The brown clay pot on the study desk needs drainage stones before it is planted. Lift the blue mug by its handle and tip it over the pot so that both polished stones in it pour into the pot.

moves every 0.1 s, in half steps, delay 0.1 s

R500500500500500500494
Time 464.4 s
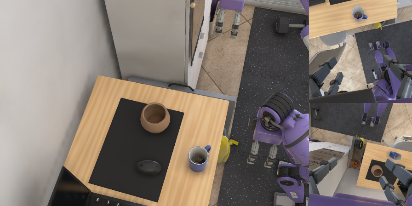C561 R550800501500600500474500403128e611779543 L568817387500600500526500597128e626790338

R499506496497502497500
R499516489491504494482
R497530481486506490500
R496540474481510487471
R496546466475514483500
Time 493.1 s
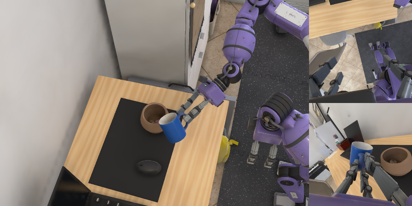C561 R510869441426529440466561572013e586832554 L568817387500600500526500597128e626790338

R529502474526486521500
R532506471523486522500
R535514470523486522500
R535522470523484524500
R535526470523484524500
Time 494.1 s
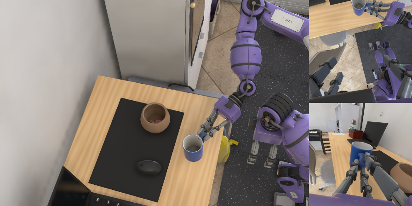C561 R529885424433525430429503570013e579838544 L568818387500600500526500597128e626791338

R516564487
R510550494
R505532497
R500514500
hold
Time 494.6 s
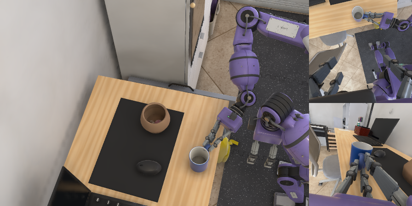C561 R532898421435524428426500567013e578849543 L568817387500600500526500597128e626791338

hold
R500500500500500500531
hold
hold
hold
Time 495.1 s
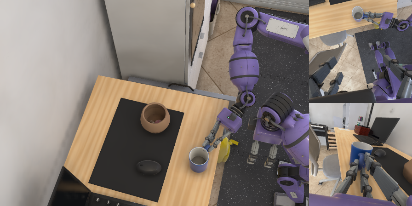C561 R532899421435525428426500567022e578849543 L568817387500600500526500597128e626791338

hold
hold
R503500503500500500504
R511496513
R523488524500500500509
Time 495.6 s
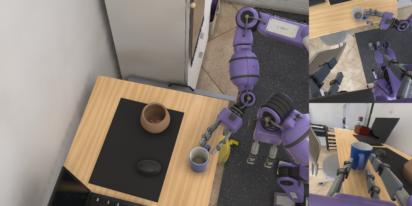C561 R532899422435525428426500567048e578849543 L568817387500600500526500597128e626791338

R536476538
R543464548500500500510
R543450548
R537444540500498500505e537442542
R526450527
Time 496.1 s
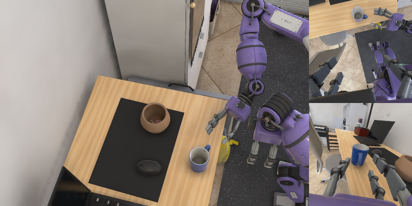C561 R543889434435525428426500567068e587839556 L568817387500600500526500597128e626791338

R515462514
R507482506
R501494502
hold
hold
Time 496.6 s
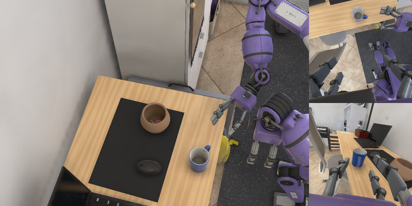C561 R546883437436525428425500567070e590834559 L568817387500600500526500597128e626791338

hold
hold
hold
hold
hold
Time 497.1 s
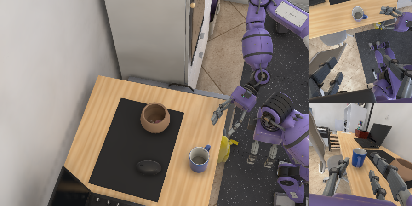C561 R546882437436525428425500567070e590834559 L568817387500600500526500597128e626791338

hold
hold
hold
hold
hold
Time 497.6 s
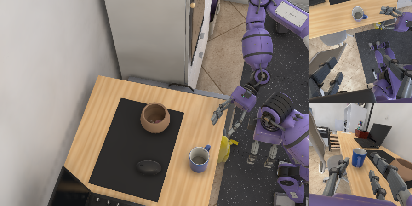C561 R546882437436525428425500567070e590834559 L568817387500600500526500597128e626791338

done
